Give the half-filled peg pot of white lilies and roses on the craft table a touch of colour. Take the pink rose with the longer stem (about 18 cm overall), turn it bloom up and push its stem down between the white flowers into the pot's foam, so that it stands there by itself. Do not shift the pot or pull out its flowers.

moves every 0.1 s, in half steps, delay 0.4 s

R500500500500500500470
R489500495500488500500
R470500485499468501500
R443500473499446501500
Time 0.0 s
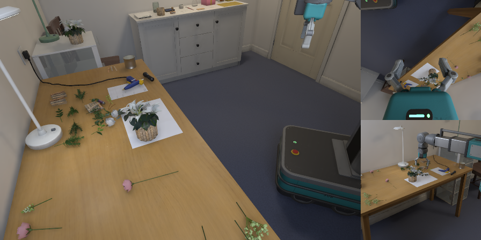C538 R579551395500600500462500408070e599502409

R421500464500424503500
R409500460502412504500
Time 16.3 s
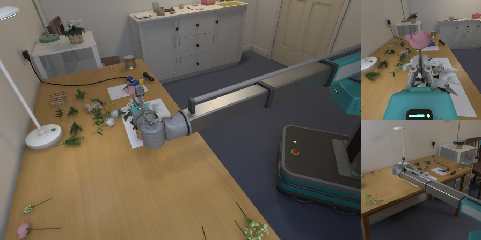C538 R453600413457496590590500543006e496602380

R500498497500500500513
R508498483
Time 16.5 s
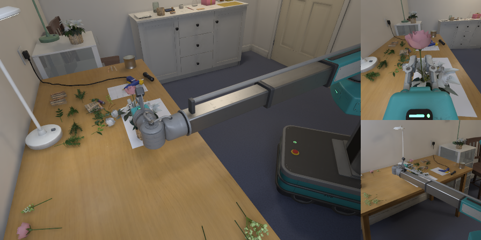C538 R453600413457496590590500543022e496602380

R518500464
R528500441
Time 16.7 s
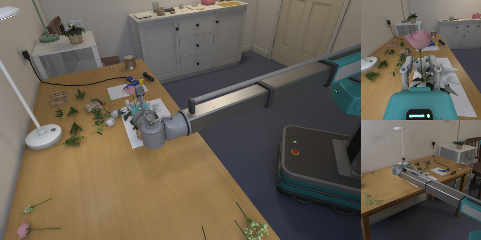C538 R453600413457496590590500543032e496602380

R536500424
R542498416
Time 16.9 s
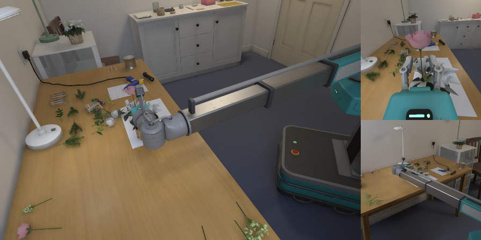C538 R453600412457496590590500543035e496602379

R541498417
R534500433
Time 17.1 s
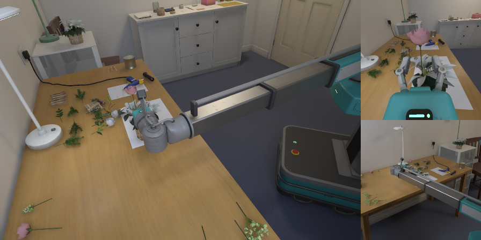C538 R455600407457496590590500543045e498602376

R524500451
R512500476
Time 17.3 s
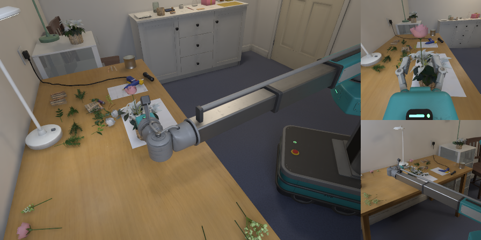C538 R460600398457496590590500543045e502602369

hold
hold
